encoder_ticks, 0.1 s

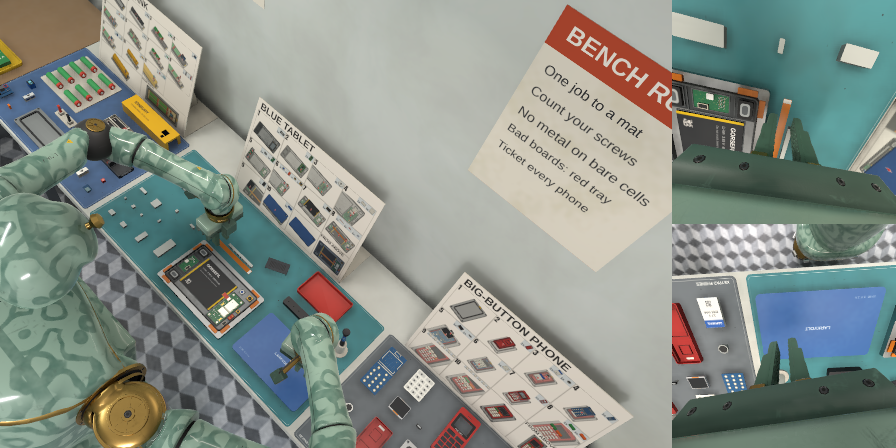R joints 102 70 -108 121 109 -90 69, 404 -324 86, 0 0 -100, -16 99 0, 13. L joints 86 21 -95 85 107 -96 5, 508 78 34, 0 1 -100, 100 -1 0, 20. Torso joints 295. Base. Camera 57 -499 1282, 48 27 -84, 68 -72 15
3204,2843,814,3424,3291,1019,2835,13,3025,2282,966,3020,3269,959,2101,20,295,0,0,2048

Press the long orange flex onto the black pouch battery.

3203,2843,814,3424,3291,1019,2835,13,3018,2281,965,3016,3260,965,2097,20,295,0,0,2048
